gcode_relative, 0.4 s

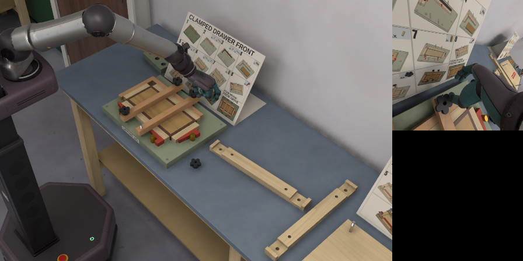R 591 -381 97, 0 0 -100, 63 -78 0, 42, tips 20 25 123, 24 82 125, 7 82 125, -10 40 66, -21 39 60. Base. Camera -447 -1492 1440, 47 53 -71, 74 -67 0

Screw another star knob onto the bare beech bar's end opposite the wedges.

G91 G1 X0.8 Y28.4 Z-0.3 A0.0 B0.0 C0.0 S57.2
M100 (thumb) -5.5 -7.6 0.4
M100 (base) -0.3 -0.2 0.0
